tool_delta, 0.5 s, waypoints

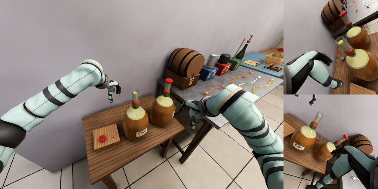R 197 345 276, 0 100 0, -17 0 99, 81, tips 13 -10 103, 18 89 104, 3 90 105. L -132 343 407, 0 100 0, -32 0 -95, 58, tips 12 -4 105, 18 -75 105, 3 -74 105. Base. Camera 1386, 1 63 78, 100 -2 0

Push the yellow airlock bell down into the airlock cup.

R499500500500500500500 L573440454500500500501t500500500i500500500m500500500 B500500500
